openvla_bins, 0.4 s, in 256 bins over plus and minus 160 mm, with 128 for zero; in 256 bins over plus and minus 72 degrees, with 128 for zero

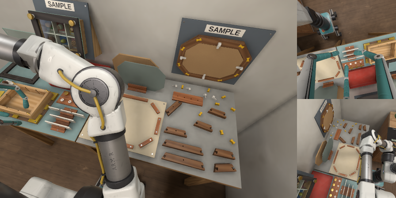R -457 53 500, -2 49 87, -53 -75 40, 57, tips 0 -35 200, 30 17 199, -30 17 199. Base. Camera 1583, 1 -55 -84

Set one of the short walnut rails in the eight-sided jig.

180 93 149 130 156 181 84 128 128 128 128 128 128 128 128 128 128 128 128
